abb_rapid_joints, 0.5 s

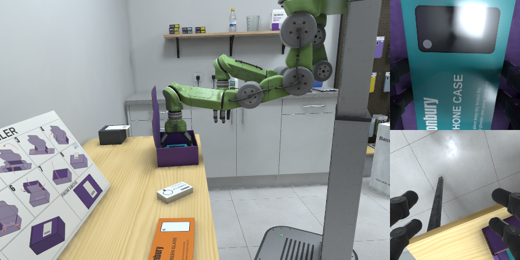R joints -35 -20 92 37 55 -136 -11, 416 61 123, -1 7 -100, -14 99 7, 79, tips 18 -47 147, 18 48 147, -18 48 147, -18 -48 146. L joints 13 -4 64 36 41 -120 60, 532 301 18, 1 0 -100, -84 -54 0, 91, tips 18 54 147, 18 -53 147, -18 -53 147, -18 54 147. Torso joints 719. Base. Camera -56 1211 404, 46 -85 -26, -88 -47 -4
T_ROB_R: MoveAbsJ [-35.5,-20.1,92.2,36.8,54.6,-135.8,-10.6], vmax, fine, tool0;
T_ROB_R: g_MoveTo 79.1;
T_ROB_R: Set_thumb [18.0,-47.3,146.7];
T_ROB_R: Set_index [18.4,47.8,146.6];
T_ROB_R: Set_middle [-18.4,47.8,146.5];
T_ROB_R: Set_ring [-18.4,-47.7,146.5];
T_ROB_L: MoveAbsJ [13.0,-3.7,64.4,36.5,40.8,-119.6,60.2], vmax, fine, tool0;
T_ROB_L: g_MoveTo 90.6;
T_ROB_L: Set_thumb [18.4,53.7,147.1];
T_ROB_L: Set_index [18.4,-52.9,147.5];
T_ROB_L: Set_middle [-18.4,-52.9,147.4];
T_ROB_L: Set_ring [-18.4,53.6,146.9];
Set_torso [719.4];
Set_base [0.0,0.0,0.0];

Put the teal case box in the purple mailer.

T_ROB_R: MoveAbsJ [-35.4,-19.9,92.1,36.7,54.6,-135.8,-10.6], vmax, fine, tool0;
T_ROB_R: g_MoveTo 79.6;
T_ROB_R: Set_thumb [18.0,-47.5,146.7];
T_ROB_R: Set_index [18.4,47.6,146.5];
T_ROB_R: Set_middle [-18.4,47.5,146.4];
T_ROB_R: Set_ring [-18.4,-47.5,146.3];
T_ROB_L: MoveAbsJ [13.0,-3.4,64.2,36.2,40.9,-119.6,60.1], vmax, fine, tool0;
T_ROB_L: g_MoveTo 100.1;
T_ROB_L: Set_thumb [18.4,58.4,147.1];
T_ROB_L: Set_index [18.4,-57.4,148.5];
T_ROB_L: Set_middle [-18.4,-58.2,148.4];
T_ROB_L: Set_ring [-18.4,58.5,147.8];
Set_base [0.0,-0.1,0.0];
